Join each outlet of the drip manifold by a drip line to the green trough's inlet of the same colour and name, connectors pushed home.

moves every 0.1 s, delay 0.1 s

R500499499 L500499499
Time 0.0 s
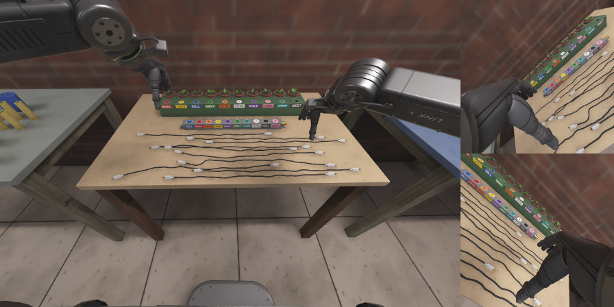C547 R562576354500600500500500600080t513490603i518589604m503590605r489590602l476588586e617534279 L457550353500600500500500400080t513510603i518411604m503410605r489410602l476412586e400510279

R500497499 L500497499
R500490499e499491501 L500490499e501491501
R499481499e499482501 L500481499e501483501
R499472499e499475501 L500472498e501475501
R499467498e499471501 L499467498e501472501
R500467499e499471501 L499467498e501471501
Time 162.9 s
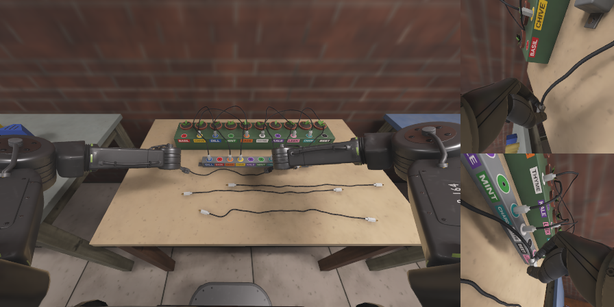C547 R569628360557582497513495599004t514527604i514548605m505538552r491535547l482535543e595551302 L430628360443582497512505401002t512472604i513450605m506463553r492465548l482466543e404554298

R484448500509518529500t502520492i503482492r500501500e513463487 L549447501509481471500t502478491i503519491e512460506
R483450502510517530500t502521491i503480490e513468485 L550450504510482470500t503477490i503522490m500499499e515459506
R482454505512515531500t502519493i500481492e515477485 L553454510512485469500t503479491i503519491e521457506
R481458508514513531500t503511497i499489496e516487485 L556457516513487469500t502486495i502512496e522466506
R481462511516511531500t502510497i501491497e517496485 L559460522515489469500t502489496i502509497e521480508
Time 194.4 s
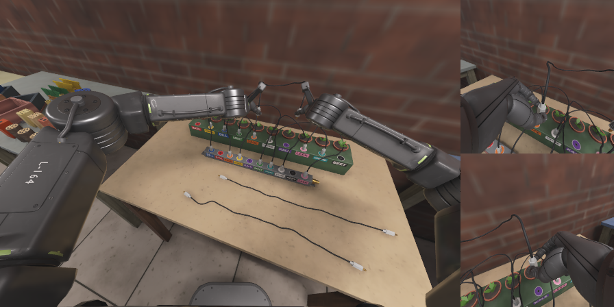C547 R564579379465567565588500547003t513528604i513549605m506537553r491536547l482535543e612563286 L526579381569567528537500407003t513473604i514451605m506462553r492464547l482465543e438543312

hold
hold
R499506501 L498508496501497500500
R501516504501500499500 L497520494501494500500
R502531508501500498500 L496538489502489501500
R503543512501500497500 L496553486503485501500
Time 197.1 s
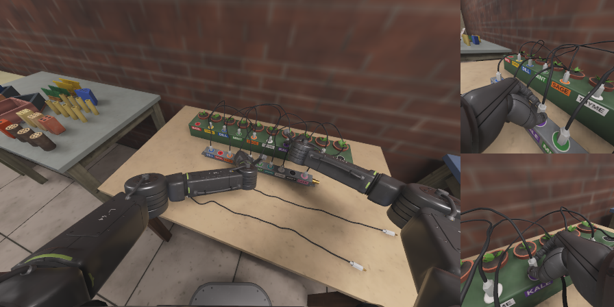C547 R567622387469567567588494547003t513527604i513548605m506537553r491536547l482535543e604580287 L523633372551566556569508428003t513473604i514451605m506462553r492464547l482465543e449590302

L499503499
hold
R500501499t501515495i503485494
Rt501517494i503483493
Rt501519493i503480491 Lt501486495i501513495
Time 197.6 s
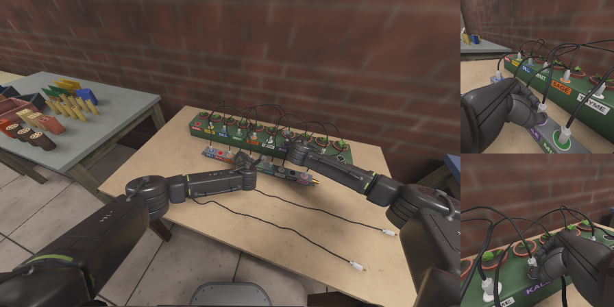C547 R567623388469567567588494547003t514527604i515548606m506537553r491536547l482535543e604581287 L523634372551566556569508428003t514473604i514451605m506462553r492464547l482465543e450592301

Rt501522492i501478490 Lt501483494i502515494
Rt500519493i501481491 Lt501481493i502517493
Rt501521492i504479490 Li503518493
Rt501523491i503477489 Lt501483494i503516494
Rt500518493i502482492 Lt501478491i504521490
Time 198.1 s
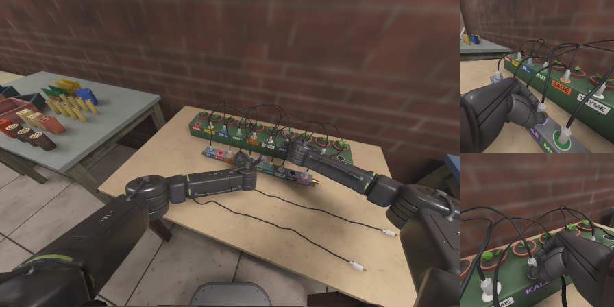C547 R567623388469567567588494547002t514527604i514547605m506537553r491536547l482535543e604581287 L523634372551566556569508428002t514472604i513451605m506462553r492464547l482465543e450592301

R498501499t501523491i504478490 L500501499t502473487i505526486
R498502498t501521492i502480491 L500503499t501482493i503519492
R498504498t500516495i500484494 L500505499t500486495i502513495
R498506498t501519493i503481491 L500507498t500483493i502517493
R498508499t501522491i504477489 L500508498t501480492i503520491
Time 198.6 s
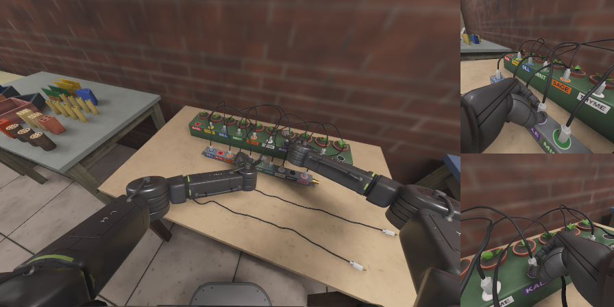C547 R567623387469567568588494547002t514528604i513548606m506537553r491536547l482535543e603581287 L523635372551565556569508428002t514471604i513451605m506462553r492464547l482465543e450592301

R498510499t501525489i505474487 L500510499t501478490i505523489
R498511499t502528487i506472485 L500511499t501475488i505526486
R498511499t502530485i505469482 L500511499500500500500t502473486i506529484
R498509499t502531485i506468481 Lt501472486i506530483
R498508499
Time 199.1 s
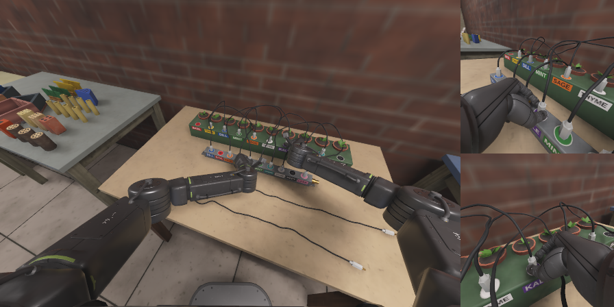C547 R567625388469566568588493546001t515529604i514548606m506537553r491536547l482535543e603582288 L523637373551565556569508428001t516470603i514451605m506462553r492464547l482465543e451593301

R498505499 L500504500
R498502499 L500501500
R498499499 L500498500
R498497499 L500496499
R498497499
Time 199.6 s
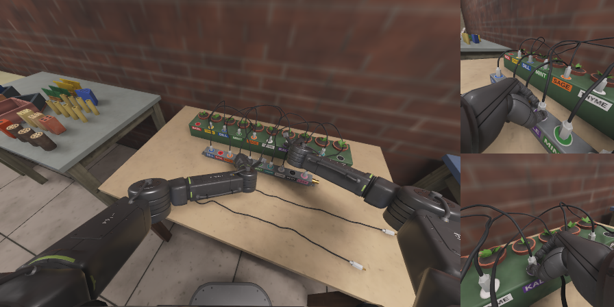C547 R567625388469567568588493546001t515529604i514548606m506537553r491536547l482535543e603582287 L523636373551565556569508428001t515470604i514451605m506462553r492464547l482465543e451593300

L500497499
hold
hold
R498499498 L499499499t501480491i504523489
Rt501521491i504478489m500500502r500500501l500500501 Lt500494498i501507498
Rt500504498i501496497m500499504r500498505l500499503 Lt500501500i500499500
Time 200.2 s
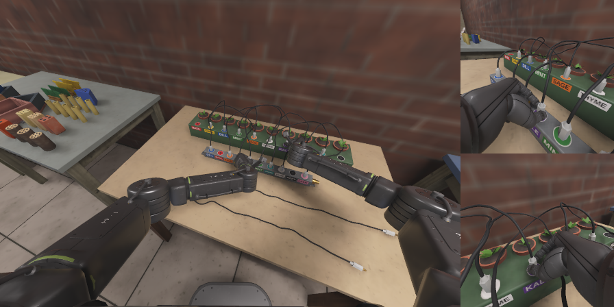C547 R567624387469567567588494547001t514529604i514548606m506537553r491536547l482535543e603582286 L523636372551565556569508428001t514470604i513450605m506462553r492464547l482465543e450593300

Rt499493500i499508499m499499508r500499505l501498506 Lt500501500i500499500
Rt499491500i499509499m499500505r500499504l500499504 L499499499t500501500i500499500
Rt499491501i499509500m500500502 Lt501502500i500498500
Rt499496500i499504500m500500502r500500502l500500501 Lt500506500i499494499m500500502r500500501l500500501
Rt500499500m500500502l500500501 Lt499507500i499494499m500501503r500501504l500501503
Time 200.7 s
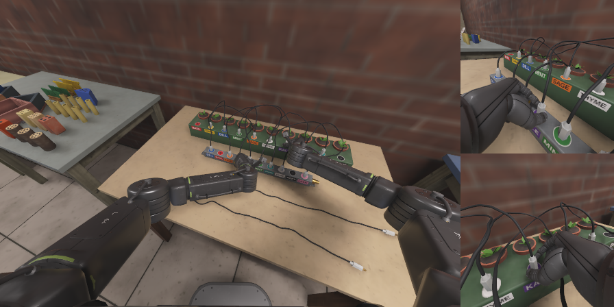C547 R567624387469567567588494547013t513521604i513558605m505537560r492534553l482534548e603582287 L523636372551565556569508428006t514473604i513447606m506462553r492464547l482465543e450593300

Ri500499500r500500502 Lm500501506r500503504l501502503
Rm500500501l500500501 Lr500501505l500501503
R499498499m500500501 L499499498
R500496497l501500501 L497497497m499500502r500500503l500500501
R502493494 L494493494l500500501e493496503
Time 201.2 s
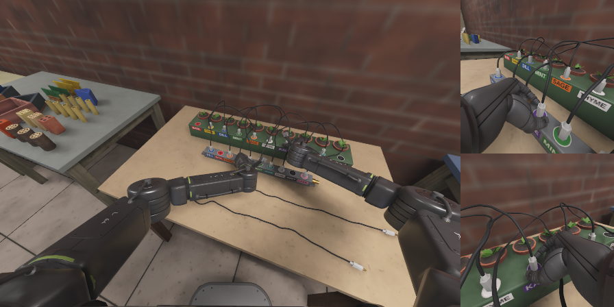C547 R567625387469567567588494547014t513520604i513559605m505536562r492534555l481534549e603582287 L523636372551565556569508428015t513480604i512441605m506463559r492466553l482467547e450593300

R504486488500499500500 L490486490500502500500m500500502r500500502l500500501
R506478483499497500500l500499500 L486479486499504501500m500500502l500500501
R509466480496493498500 L482472484498510503500i500501500r500500501l500500501
R510455479494488497500e529468484 L479465484497516505500l500500501
R510443480491482495500e530458483 L479459486495524507500m500500501l501500502e447467508
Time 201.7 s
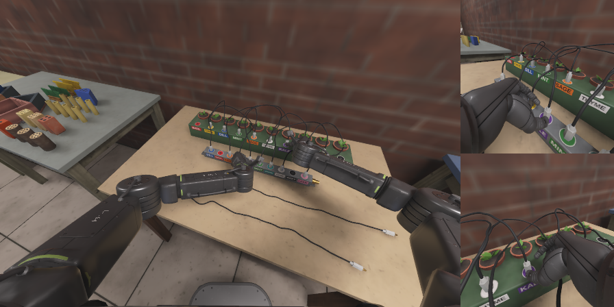C547 R569619383468568566587494549014t513520604i513559605m505536562r492534555l482533550e608579283 L519630368552566553566508425015t513480604i512441605m505463561r492466555l482467548e443591301

R509436481488477494500 L479456488494530508500e446455509
R508435480486474492500 L479454489493534509500
R507440478486473490500 L479453489493535509500
R505453473486475486500 L479454490493535510500
R503467467487477482500 L477455492493534511500
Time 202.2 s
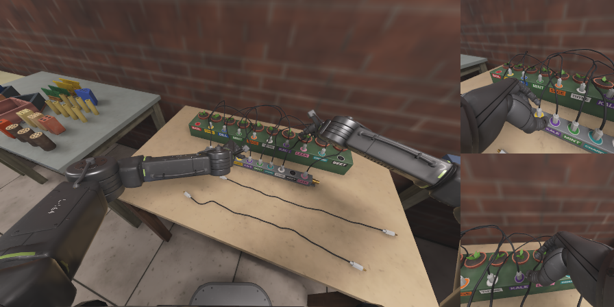C547 R573594374459582541567496575014t513520604i513559605m505536562r492534555l482533550e620560275 L511613363560577523528506404015t513480604i512442605m505463562r492466556l482467550e419570304

R501483461487480477500 L471462497494529515500
R499495457488483474500 L463470502495523519500
R499503454489484472500 L453482509497515526500e488453498
R498507453489485471500e503494494 L445493514499508531500e494460498
R499509453490485471500e504493493 L439500518501503535500e498468499
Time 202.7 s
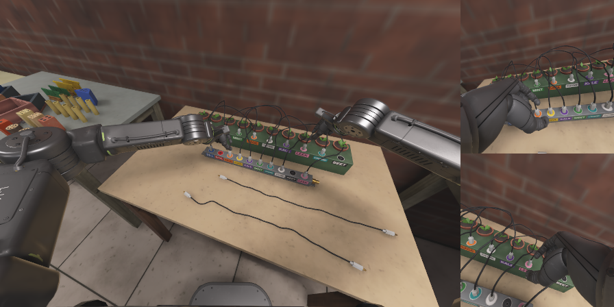C547 R575590357480596518544492590014t513520604i513559605m505536562r492534555l482533550e624555270 L497602362542591499495501400015t513480604i512442605m505463562r492466556l482467550e411551303

R500512454490485471500e503490495 L436505519502501536500e501475500
R502515457490485471500e502479497 L435506520502500537500e502486500
R504520459489485470500e499468501 L435508520502500538500e506484502
R507526462489485470500e496462505 L434509521503500538500e507488503
R510529465490486471500e492460510 L435509521503500538500e511488504
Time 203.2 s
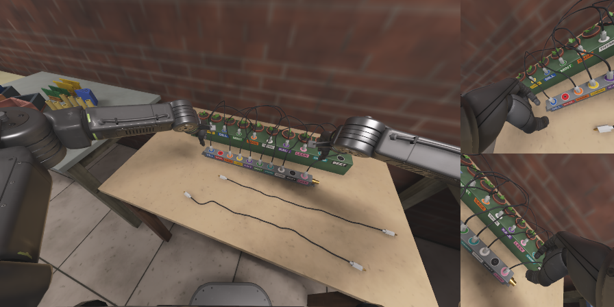C547 R576595342514599507523490597014t513520604i513559605m505536562r492534555l482533550e625549269 L473604369499600500493500400015t513480604i512442605m505463562r492466556l482467550e411544303

R512529468490487473500e489462513 L439509519503499536500
R512527471491489476500e485464517 L446507517503499532500
R510522477493491481500e485471517 L458506513503500525500
R508515484495494486500e487478515 L470504509502500518500
R504508490e491487510 L482502505
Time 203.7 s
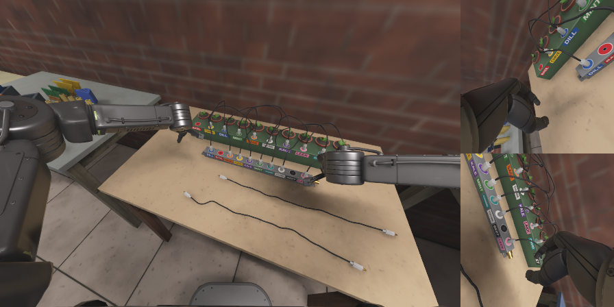C547 R581607329548587501502498600014t513520604i513559605m505536562r492534555l482533550e620534274 L448608377453588503493500400015t513480604i512442605m505463562r492466556l482467550e414541304

L492500501501500505500
R501501497
L499499499
hold
hold
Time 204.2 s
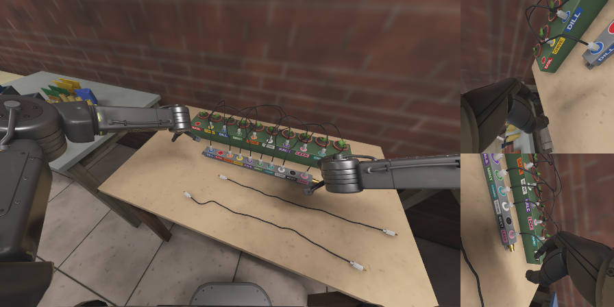C547 R582608327553585500500500600014t513520604i513559605m505536562r492534555l482533550e619532275 L445608378447585504493500400015t513480604i512442605m505463562r492466556l482467550e415541304

B499500499
B493501491
B483502475
B471504458
B461506445
B454507437
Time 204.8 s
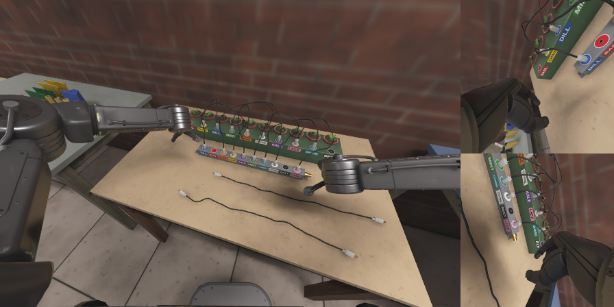C547 R582608326553585500500500600014t513520604i513559605m505536562r492534555l482533550e620532268 L445608377447585504493500400015t513480604i512442605m505463562r492466556l482467550e416540302

B453507434
B455506437
B461506444
B469504456
B480503472
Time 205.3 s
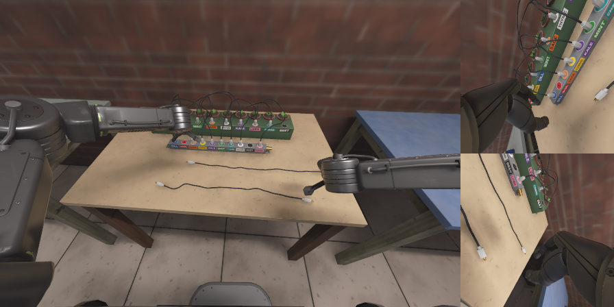C547 R582608328552585500500499600014t513520604i513559605m505536562r492534555l482533550e618532276 L444607379447585504493500400015t513480604i512442605m505463562r492466556l482467550e414541305

B492501489
hold
hold
hold
hold
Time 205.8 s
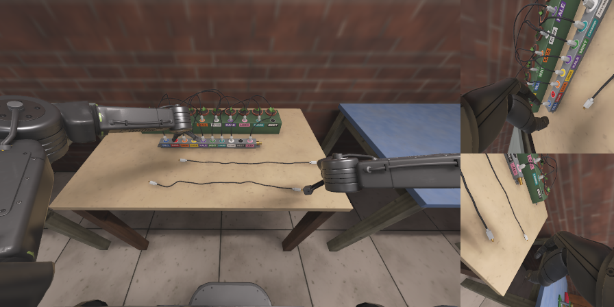C547 R582608328553585500500500600014t513520604i513559605m505536562r492534555l482533550e619532275 L445608378447585504493500400015t513480604i512442605m505463562r492466556l482467550e415541304

hold
hold
hold
R500500501
R502503505500500499500 L500503499500500501500
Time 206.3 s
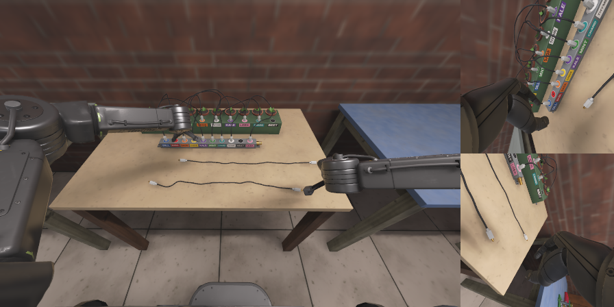C547 R582608328553585500500500600014t513520604i513559605m505536562r492534555l482533550e619532275 L445608378447585504493500400015t513480604i512442605m505463562r492466556l482467550e415541305

R504507511500500498500 L500507499
R508516524500500497500 L500516499501500503500
R513524537500500495500 L500525500501500505500
R516532547500500494500e485524528 L501533501500500507500
R519535553500499493500e486533527 L501537501500500507500
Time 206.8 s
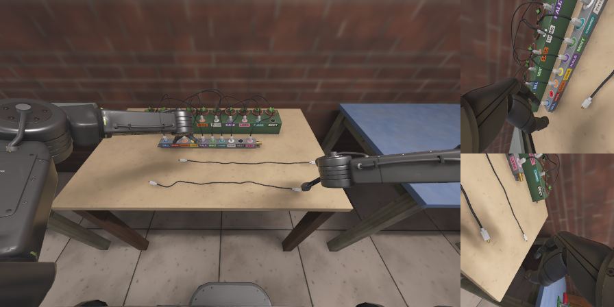C547 R586613336556583499501500600014t513520604i513559605m505536562r492534555l482533550e615535282 L445613379444583504493500400015t513480604i512442605m505463562r492466556l482467550e418545306

R520537555501499492500e484540527 L501538501501500507500
R521538556501499492500e481541527 L501538500501501507500
R521538556501499492500 L502538500501501508500
R520538557501499493500e475545525 L501538501501500508500e525527507
R520537555501499493500e471544525 L501537501501500507500e526526506
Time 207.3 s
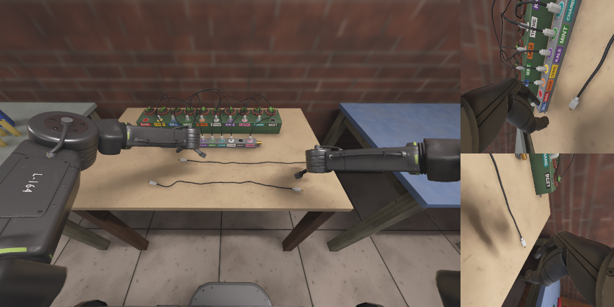C547 R594627358564577499500501600014t513520604i513559605m505536562r492534555l482533550e607549292 L445628379436577505493500400015t513480604i512442605m505463562r492466556l482467550e425554309

R519535551501500493500e469543521 L501535501501500507500
R515528540501500494500e472537516 L501528500
R510520528e477531513 L500520499500501504500
R506511516501499498500 L500511499
hold
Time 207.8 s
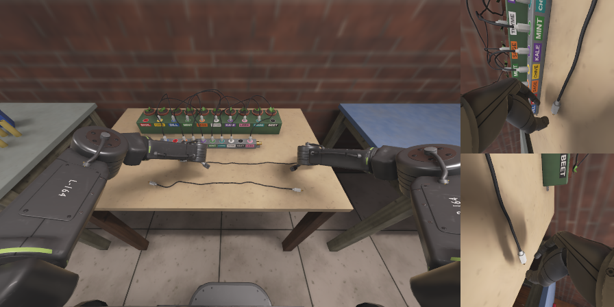C547 R600640375570571499501501600014t513520604i513559605m505536562r492534555l482533550e598563298 L445640379430571505493500400015t513480604i512442605m505463562r492466556l482467550e432562310

L500501499
hold
hold
hold
R499505499500500499500 L499505498501499500500
R499510498 L499510498
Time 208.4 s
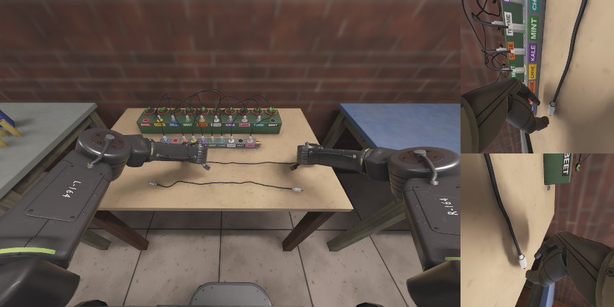C547 R601641377570571500500500600014t513520604i513559605m505536562r492534555l482533550e597564299 L445641380430571505492500400015t513480604i512442605m505463562r492466556l482467550e432563310

R499513498 L499513498
R499512499 L499512498
R499511499 L500510498
R499508498 L500509499
R499505498
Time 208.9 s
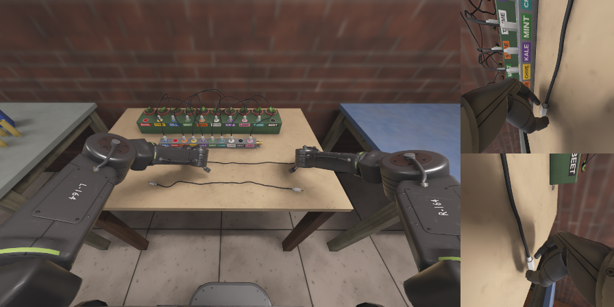C547 R600645377571571500500500600014t513520604i513559605m505536562r492534555l482533550e595567299 L445645379429571505493500400015t513480604i512442605m505463562r492466556l482467550e434566310

hold
hold
L499500498t500499501
Rt500501500
Rt501506499i501495499m500500499
Rt501508498i501492498m500500497r500500498l501500498 Lt500498500i500502500
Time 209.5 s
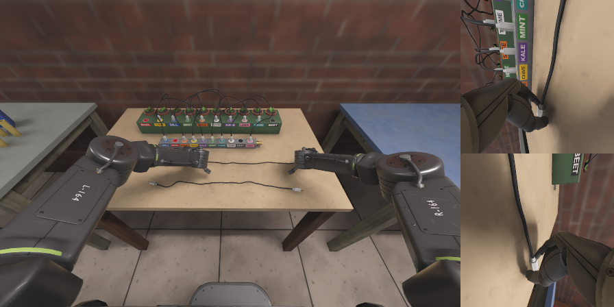C547 R600647377571571500500500600014t512521604i513559605m505536562r492534555l482533550e595568299 L445647379429571505493500400014t512479605i512442605m505463562r492466556l482467550e434567310

R500500499t501510498i501490498 Lt500494500i500504500
Rt501508498i501492498m500500497r500500498 L499501499
R500499499i501494499m500500497r500500498l501500498 L499500499t501494500i500504500
R500498499t501506499i501494499r500500498 L500499499t501494500i500504500
Ri501493499m500500497r500500498l500500498 Lt501495500i500505500
